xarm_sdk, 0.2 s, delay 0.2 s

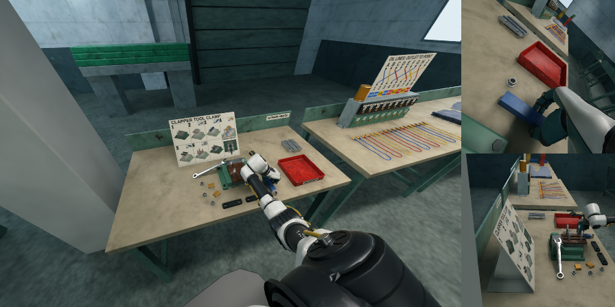R 427 -540 872, 1 0 -100, -26 -97 0, 29, tips 15 25 124, 24 70 125, 6 69 125, -10 42 56, -22 42 51. Base. Camera 63 -51 1568, 65 -41 -65, -53 -85 0
arm.set_servo_cartesian([427.0, -539.7, 872.0, 179.9, -0.5, -14.9])
arm.set_gripper_position(261)
arm.move_thumb(15.0, 25.2, 124.2)
arm.move_index(23.6, 69.9, 125.2)
arm.move_middle(6.1, 69.5, 125.3)
arm.move_ring(-9.9, 42.3, 56.3)
arm.move_little(-22.0, 41.6, 50.7)
base.move(0.0, 0.0, 0.0)

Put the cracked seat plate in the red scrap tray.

arm.set_servo_cartesian([426.7, -538.9, 875.8, 179.9, -0.5, -14.9])
arm.set_gripper_position(359)
arm.move_thumb(15.0, 18.2, 124.2)
arm.move_index(23.6, 73.9, 125.2)
arm.move_middle(6.1, 74.7, 125.4)
arm.move_ring(-9.9, 40.3, 62.3)
arm.move_little(-20.7, 39.1, 58.2)
